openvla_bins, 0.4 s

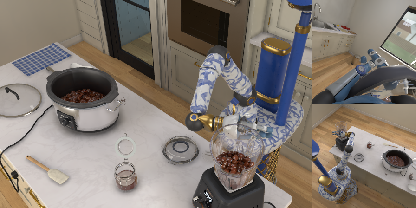R 383 89 1202, 95 10 -30, -28 66 -69, 26, tips 0 29 134, 12 13 155, -15 8 155. Camera 2154, -6 -76 -64

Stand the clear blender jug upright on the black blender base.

131 133 140 130 129 131 49 128 126 130 128 128 128 128 128 128
